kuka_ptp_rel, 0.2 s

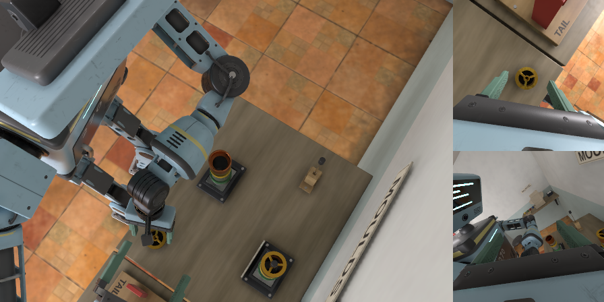R joints 43 56 9 110 -41 78 -19, 392 -283 441, 8 99 -7, 90 -10 -44, 110. L joints 84 -10 -97 94 -122 70 27, 285 -211 66, 5 -35 -94, -98 -18 2, 81. Torso joints 472. Camera 539 -296 1268, -13 29 -95, 92 39 -1

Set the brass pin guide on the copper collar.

L: PTP_REL {A1 -0.13, A2 -0.31, A3 -0.23, A4 -0.29, A5 -0.11, A6 -0.10, A7 -0.25}
